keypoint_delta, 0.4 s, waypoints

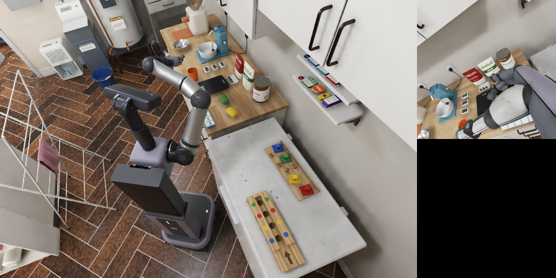R -262 692 1031, -8 27 96, 92 39 -4, 68, tips 13 -10 103, 15 89 104, 4 52 92, -10 54 96. Base. Camera 1267, -10 82 57, 99 12 0

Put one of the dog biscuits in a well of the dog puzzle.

R500500500507503500493497501t500500500i499500500m500485471r501480460 B500500500
